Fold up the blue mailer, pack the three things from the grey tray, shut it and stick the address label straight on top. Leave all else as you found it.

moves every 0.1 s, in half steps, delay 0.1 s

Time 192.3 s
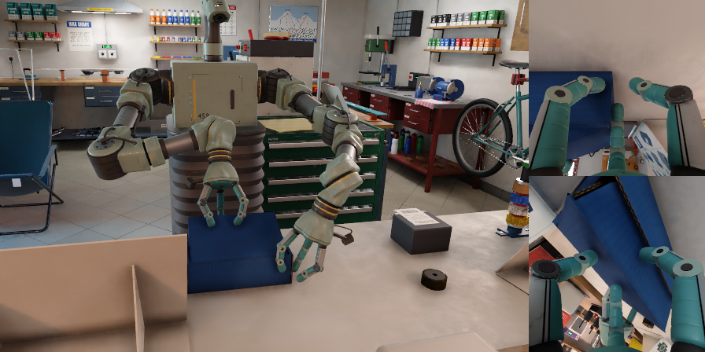C517 R476602491510584447577527558058t500465647i535519647m469517646e403567509 L518620467459591492562521424035t500526647i522487647m477488647e552551540

hold
R499500502508500500500t500505499
R497500505517500502500
R498498507526498504500i492496499 Lm501498500
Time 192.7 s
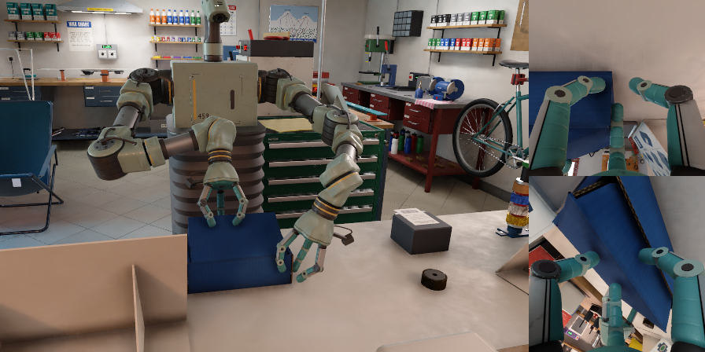C517 R476602491510584447577527558053t500467646i533519646m472514646e403567509 L518620466459591492562521424035t500526647i522487647m478488647e552551540

R496498509532498506500t500504499
R496498509534498506500i493496498m505500499
R497500511537498507500t500503500i494497499m504501500 Lm500498499
R496504509537500507500t500501501i497498500m502502501
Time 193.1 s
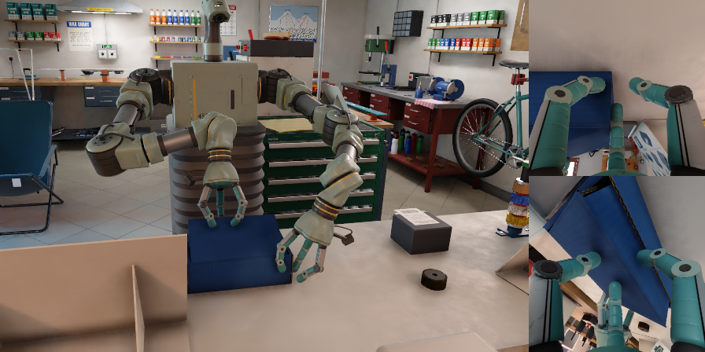C517 R476603492508591460576520562047t500470645i530518646m474512645e403563508 L518620466458591492562521424035t500526647i522487647m478487647e552551540

R498508509537500507500m501502501
R498514509537500507500e515502501 Lm500499500
R498518509537500507500t500496500i501500500m497504500
R498522509537500507500i501501500
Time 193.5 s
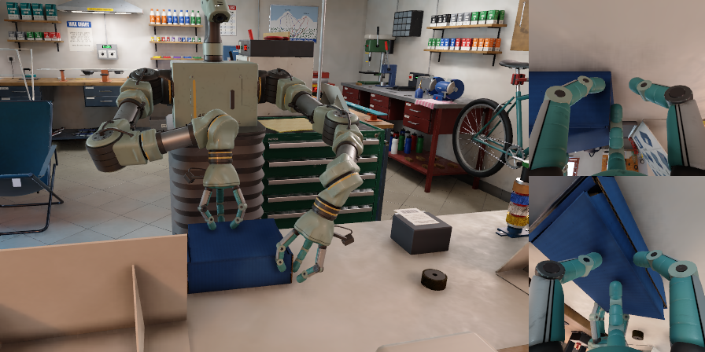C517 R475604493504597478575511565044t500470646i527516646m475513646e404561507 L518620466459591492562521424036t500526647i522487647m478486646e553551540

R499524506534500506500 Lm500500501
R499522504528500505500i501501500m498503501
R499518502t500499500
R499512502
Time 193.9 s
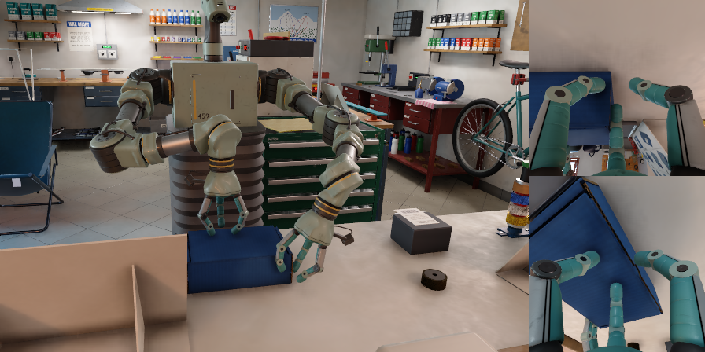C517 R475608494501600496575502566049t500467646i528517646m472515645e406561507 L518620466459591492562521424036t500526647i522487647m477486647e553551540

Lm500501500
hold
hold
R495466489501514498500t500506500i497498500m506498500 L500446498t500495500i496502500m505503500
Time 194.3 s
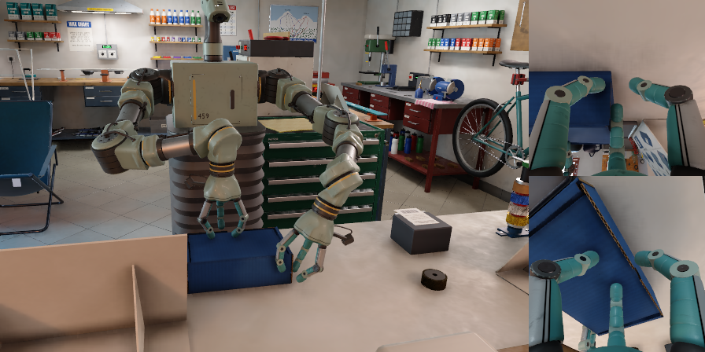C517 R475609494500600500575500566050t500466646i529517646m471516646e407562508 L518620466459591492562521424036t500526647i522487647m477487647e553551540

R492436475502530493500t500513497i488493496m515492496 L502398493t500493498i492505497m508504497e504444493
R487426454502552491500t500520494i479488492m523487491 L511354495495500497500t500485494i482511491m518510491e527414500
R484438442503566487500i481489492m520489491 L522348507492502492500t500479489i474515483m525515484e540406511
R482460445503564489500t500496503i504502504m496502504 L532384523486504487500t500487494i483509490m516509491e555426523
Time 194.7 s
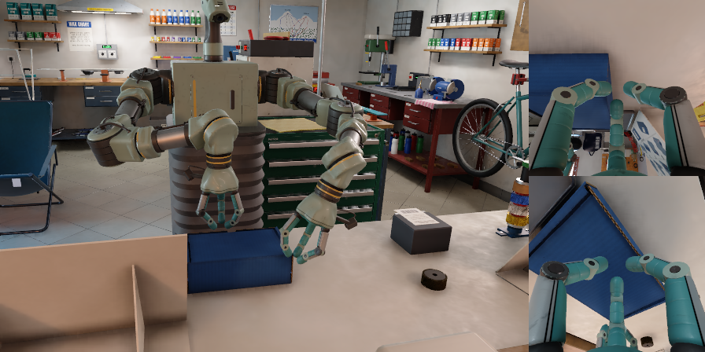C517 R474602490503600501584497554016t500482642i514509641m488507641e405557506 L519607465459591490562520424009t500514643i510495642m490494642e555544540

R488476462t500494506i507504507m492504508 L528430522t500511505i512492507m488493507
R493488481t500495505i506503506m493504507 Lt500512506
Rt500502501i499499502m499501502 L506490509
Rt500505499i495497498m506497498
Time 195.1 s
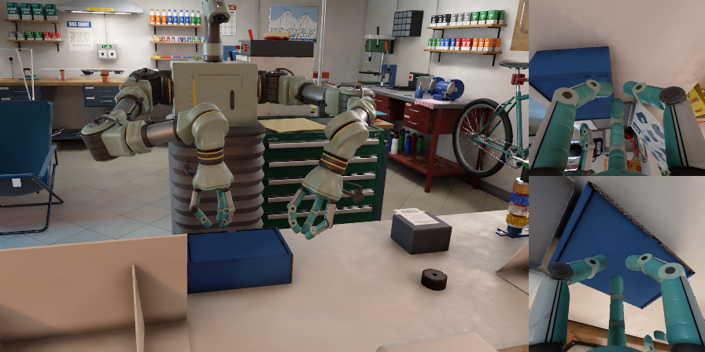C517 R473598484507600501594493533024t500479647i518510646m484509647e403553505 L523595468464592486562513422020t500519646i515491645m485491645e563535544

Rt500513494i484491491m516491491 Li502499501
Rt500501500i499499500m501499500 L499498504
R496494499500506498500i504502503m494503503 L507496511497500497500
R491488482501524496500 L535496535486502487500
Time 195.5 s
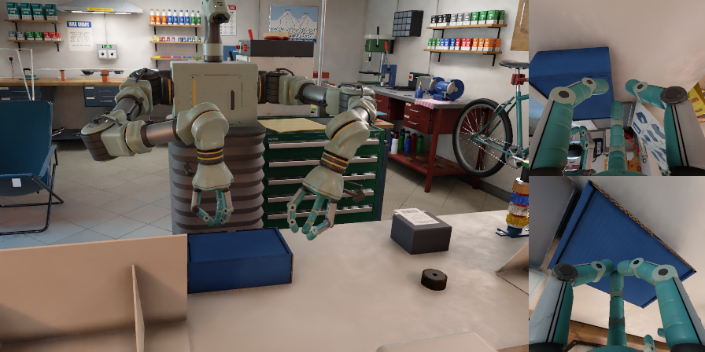C517 R473598484508600501594492532008t500486644i510506643m492505644e402553505 L523595468464592486562513422026t500521646i518490646m482490646e563534544

R487482462502544491500m495503502 L564494560473506476500
R485476446503562489500 L590494583463508466500
R483472440505570486500 L604494596457510461500
R482470434505576486500 L612496604453510460500
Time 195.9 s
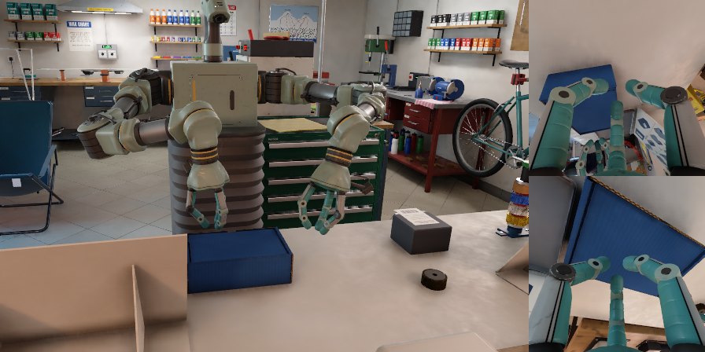C517 R471596478512599501599488511020t500482646i516509647m484509647e401552505 L533595475475594475560495420026t500521646i518490646m482490646e574533553

R480472435505576486500 L618498609453512458500
R484480450503558489500 L620502612450512457500
L622502612449512453500
L623504614447512453500
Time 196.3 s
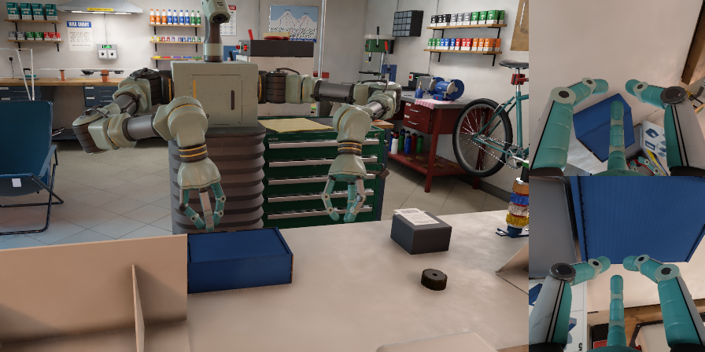C517 R469593469518598498595482474020t500482646i516509647m484509647e398549504 L553595491494588453551462423026t500521646i518490647m482490646e591533575

L623504614447510453500
R496496501500502500500 L622504612449510453500
L621504608450510455500
L611502598455510458500
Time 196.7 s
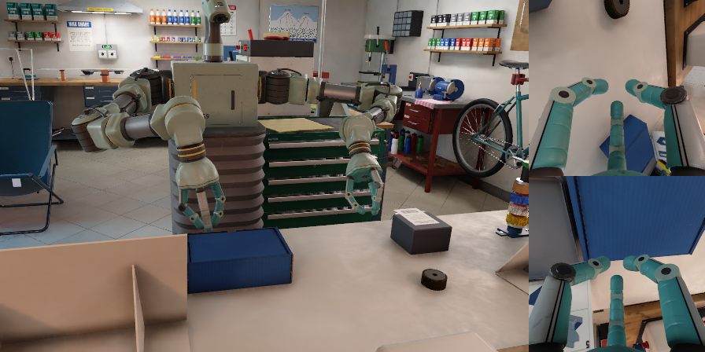C517 R469592468519598497594481471020t500482646i516509647m484509647e398548504 L572596507511571431534432435026t500521646i518490647m482490646e600538604

L601502591457510461500
L586502580465510465500
L560500559475508473500
hold
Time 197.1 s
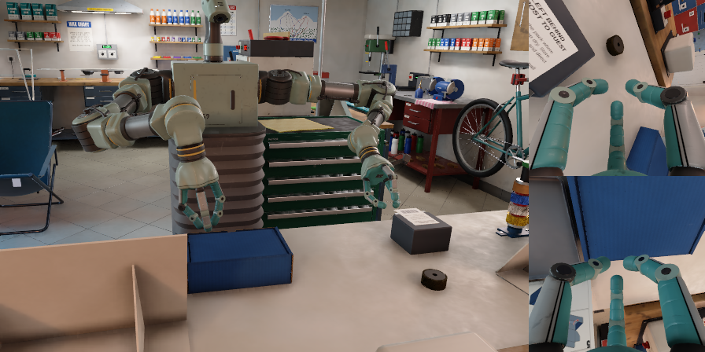C517 R469592468518598497594482471020t500482646i516509647m484509647e398548504 L589597520520552417516414451026t500521646i518490647m482490646e601538627

hold
hold
hold
hold
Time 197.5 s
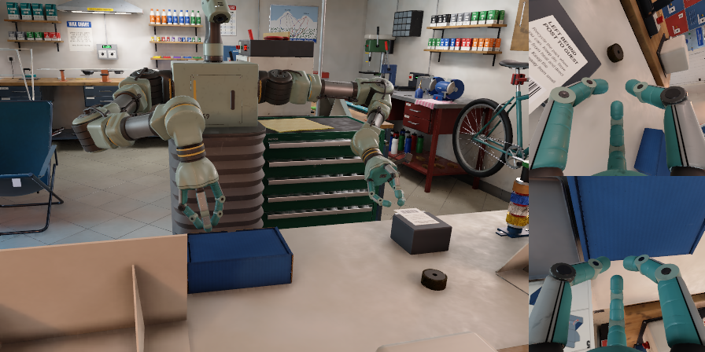C517 R469592468518598497594482471020t500482646i516509647m484509647e398548504 L591597523520547414511412454026t500521646i518490647m482490646e601536632

hold
L499496502
hold
R497496503
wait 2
B499501500
B493505500
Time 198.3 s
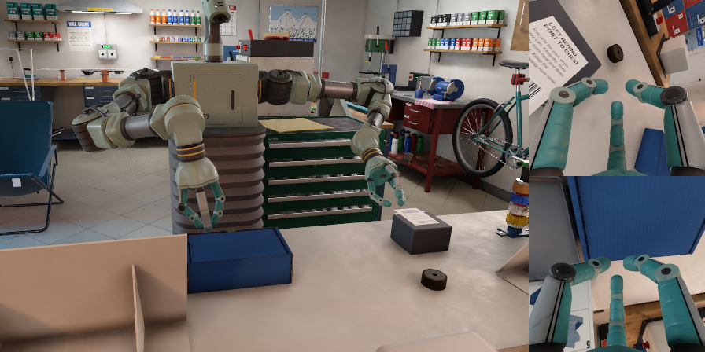C517 R469592468518598497594482471020t500482646i516509647m484509647e398548504 L592597523521547414511412454026t500521646i518490647m482490646e601536633

B481514500
B468524500
B459532500
B455535500
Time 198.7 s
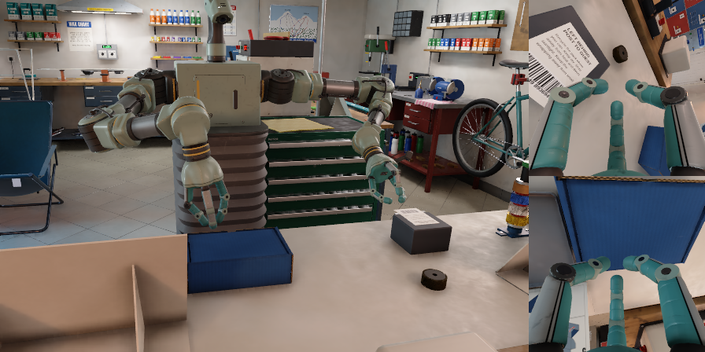C517 R472593477519598498594481470020t500482646i516509647m484509647e400548512 L595596531521548415510412454026t500521646i518490647m482490646e604536641

B456534500
B463528499
B475519499
B489509500
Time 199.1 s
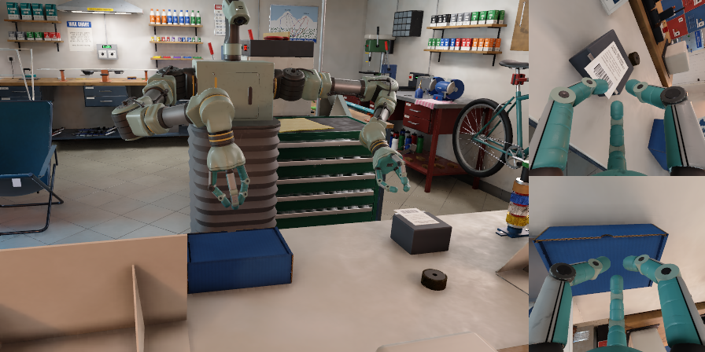C517 R482591499518598496594482471020t500482646i516509647m484509647e410548532 L605597554520547414511412455026t500521646i518490647m482490646e613536660

hold
hold
hold
hold
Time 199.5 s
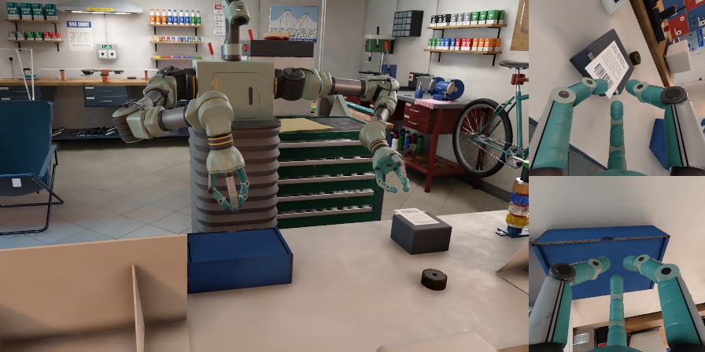C517 R481593497519598498594482470020t500482646i516509647m484509647e411548535 L604597552521547414510412454026t500521646i518490647m482490646e615537662

hold
hold
L498498500
hold
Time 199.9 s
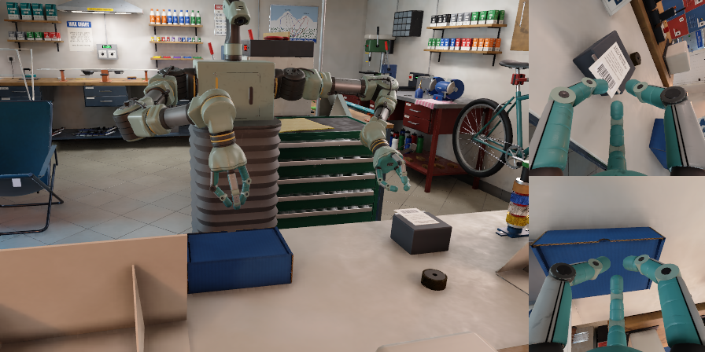C517 R483592499518598497594482471020t500482646i516509647m484509647e411548535 L606597554521547414511412454026t500521646i518490647m482490646e615536664

hold
hold
hold
hold
